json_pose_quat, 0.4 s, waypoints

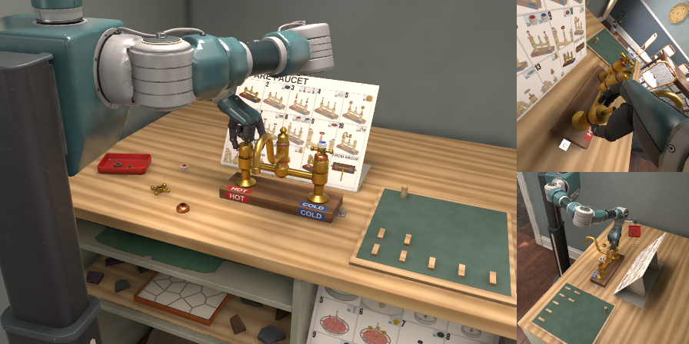R 496 -184 1001, 0 0 -100, -9 -100 0, 43, tips 15 17 125, 24 75 126, 7 75 125, -10 41 61, -22 40 56. Base. Camera -636 -498 1512, 87 22 -45, 25 -97 2
{"arm": {"position": [0.496, -0.184, 1.001], "rotation": [0.001, 0.999, -0.047, -0.002], "gripper": 0.043, "thumb": [0.015, 0.017, 0.125], "index": [0.024, 0.075, 0.126], "middle": [0.007, 0.075, 0.125], "ring": [-0.010, 0.041, 0.061], "little": [-0.022, 0.040, 0.056]}, "base": [0.000, 0.000, 0.000]}

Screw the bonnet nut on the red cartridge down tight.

{"arm": {"position": [0.495, -0.185, 1.002], "rotation": [0.000, 0.963, 0.270, -0.003], "gripper": 0.042, "thumb": [0.015, 0.018, 0.125], "index": [0.024, 0.076, 0.126], "ring": [-0.010, 0.040, 0.066], "little": [-0.022, 0.040, 0.058]}}
